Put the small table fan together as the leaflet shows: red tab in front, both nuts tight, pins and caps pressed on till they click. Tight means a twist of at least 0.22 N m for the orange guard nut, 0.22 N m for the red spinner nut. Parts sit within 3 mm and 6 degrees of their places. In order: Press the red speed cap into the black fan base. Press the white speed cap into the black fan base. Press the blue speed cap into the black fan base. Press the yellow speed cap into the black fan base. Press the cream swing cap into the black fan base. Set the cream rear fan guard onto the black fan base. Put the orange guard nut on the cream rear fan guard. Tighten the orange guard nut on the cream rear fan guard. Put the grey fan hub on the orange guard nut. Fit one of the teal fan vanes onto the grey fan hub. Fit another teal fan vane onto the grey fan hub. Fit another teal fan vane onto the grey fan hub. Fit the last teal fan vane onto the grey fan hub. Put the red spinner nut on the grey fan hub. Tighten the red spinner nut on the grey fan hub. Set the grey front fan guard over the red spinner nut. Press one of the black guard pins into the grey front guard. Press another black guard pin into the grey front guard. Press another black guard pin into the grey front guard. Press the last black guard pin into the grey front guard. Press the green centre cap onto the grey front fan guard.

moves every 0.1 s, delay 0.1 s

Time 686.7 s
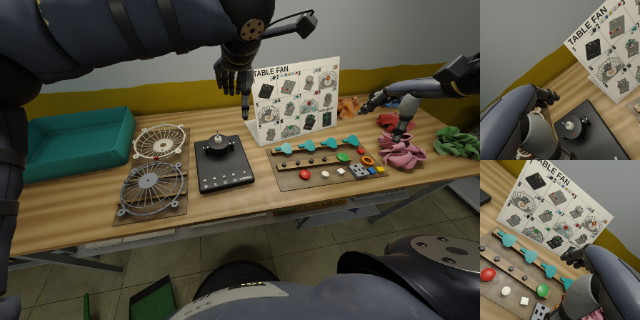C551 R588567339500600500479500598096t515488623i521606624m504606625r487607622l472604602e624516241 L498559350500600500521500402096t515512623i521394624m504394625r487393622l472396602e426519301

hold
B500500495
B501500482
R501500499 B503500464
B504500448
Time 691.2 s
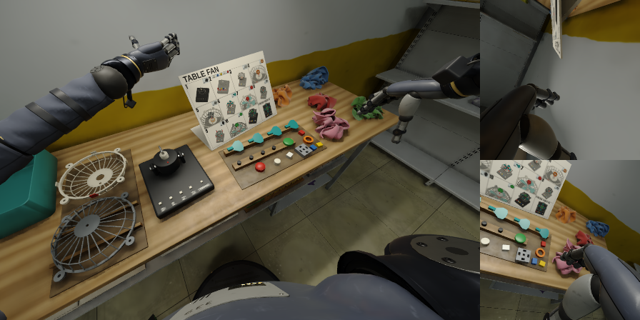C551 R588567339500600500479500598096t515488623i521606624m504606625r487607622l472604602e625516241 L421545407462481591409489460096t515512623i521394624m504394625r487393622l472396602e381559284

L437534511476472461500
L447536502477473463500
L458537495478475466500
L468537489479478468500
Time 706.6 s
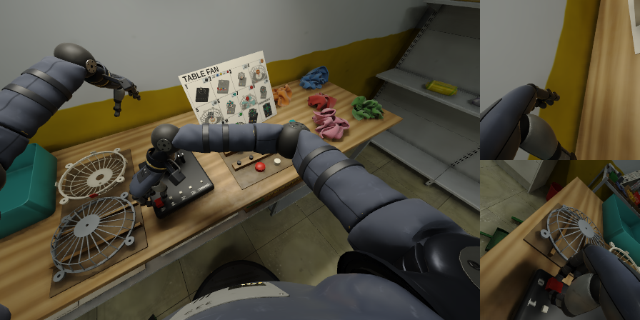C551 R434618308500600499415500447006t515531624i516560626m506545562r490543556l478542551e532574329 L391586391467594507478500402096t515512623i521394624m504394625r487393622l472396602e385555288

hold
hold
R500504500
R500506500
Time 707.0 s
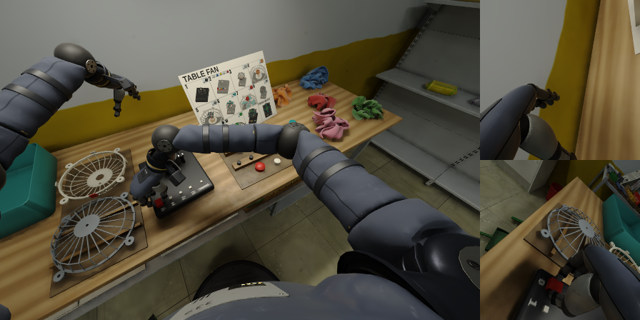C551 R434618308500600499415499447006t515531624i516560625m506545562r490543556l478542551e532574329 L391586391467594507478500402096t515512623i521394624m504394625r487393622l472396602e385555288

R500508500
R500510500500500499500
R500511500
R500512500
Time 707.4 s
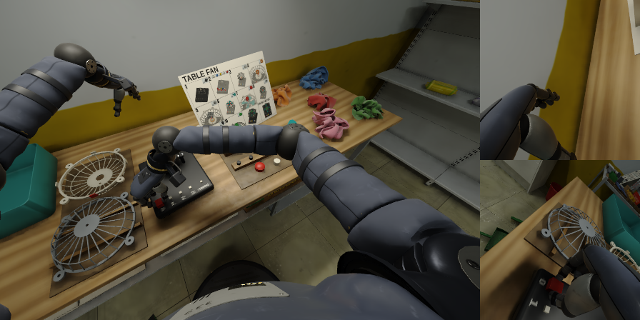C551 R434619308499600499415499447007t515531624i516559625m506545562r490543556l478542551e531575329 L391586391467594507478500402096t515512623i521394624m504394625r487393622l472396602e385555288

R500512501
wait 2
R500506501t501513497i502488496e501497501
R501501501t500501500i500499500e501494502
R501500501t500498500i500501500e500497501
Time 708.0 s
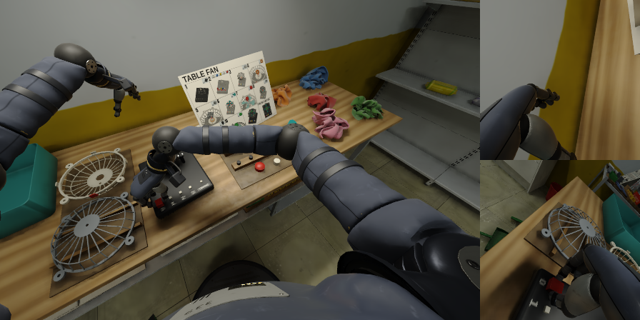C551 R434619308500600499415499447007t515530624i516559625m506545562r490543556l478542551e531573329 L391586391467594507478500402096t515512623i521394624m504394625r487393622l472396602e385555288

R501500500t500498500i500503500e500500500
R501496500t500497500i500503500e500499500
R501490501500501500500t500495500i499507500m500500502r500499502l500499501
R507481503500505500500t500497500i499507500m500497504r500500504l501497503
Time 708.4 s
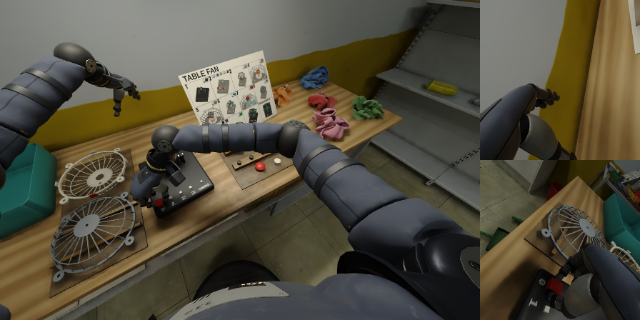C551 R434617308500600499415500447012t515527624i516563625m506545562r490543556l478542551e532573329 L391586391467594507478500402096t515512623i521394624m504394625r487393622l472396602e385555288

R516475507500511500500i499505500m500499505r500499504l501498505
R533481516500523500500m500499508r500498506
R549491524500535500500r500498505
R557497527500540500500m500500505r500499504l500501503
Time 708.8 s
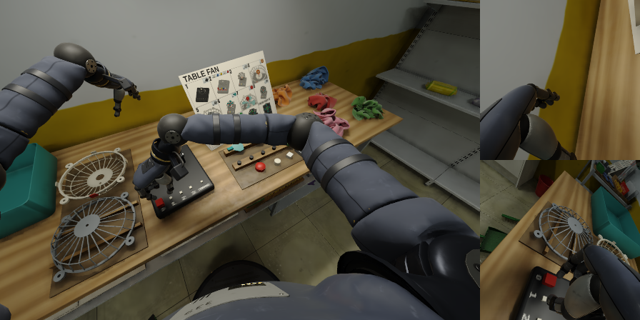C551 R444610313500600500405500470017t515524624i515569625m506543569r490541562l479539555e549567333 L391586391467594507478500402096t515512623i521394624m504394625r487393622l472396602e385555288

R558497526500541500500
R556498526500541500500m500500502r500500502l500500502
R556498526500541499500m500500502
R556498527500540499500l500500501e546495487
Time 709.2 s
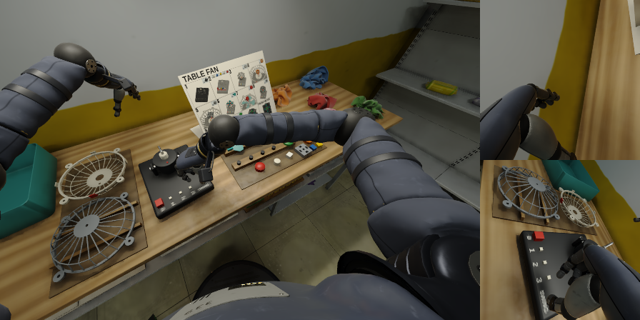C551 R466608323499600500402499522017t515524624i515569625m506543573r490540565l478540558e569565331 L391586391467594507478500402096t515512623i521394624m504394625r487393622l472396602e385555288

R557498527500541499500l501500501e542494486
R557499527500541499500
R556499527499541499500
R556499528499541499500l500499501
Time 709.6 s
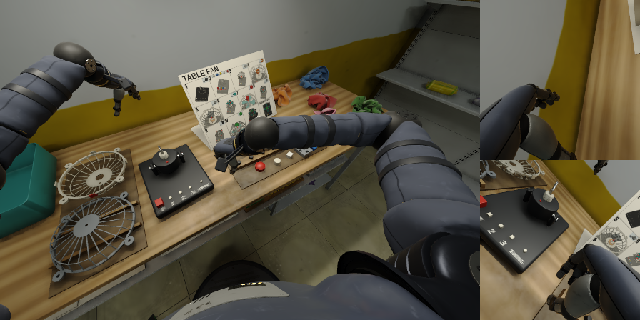C551 R493607336499600500437499578017t515524624i515569625m506543574r490540566l479540559e591564323 L391586391467594507478500402096t515512623i521394624m504394625r487393622l472396602e385555288

R557499528500541499500
R557500528500541498500e521495487
R557500527499541498500e516494489
R557500527499541499500e514496489
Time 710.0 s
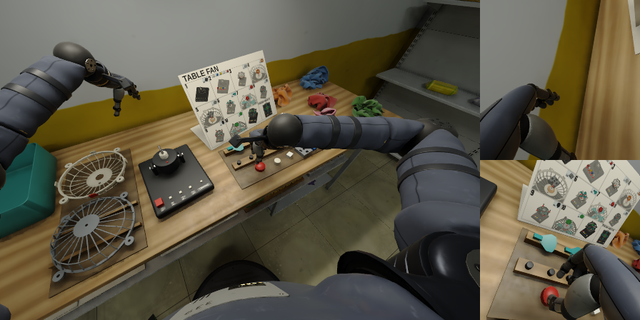C551 R514607346499600500485500599017t515524624i515569625m506543574r490540566l478539560e600563318 L391586391467594507478500402096t515512623i521394624m504394625r487393622l472396602e385555288

R557500528500541499500
R557500528500541499500
R553503525499539499500
R537512518499527499500
